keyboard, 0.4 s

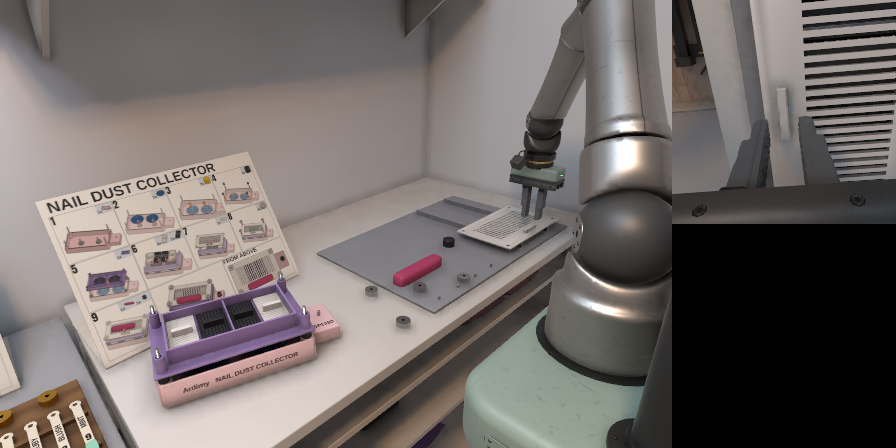R 460 419 1006, 0 100 0, -66 0 76, 22. Base. Camera 492, -2 39 92, 100 5 0

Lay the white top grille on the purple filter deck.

> f28
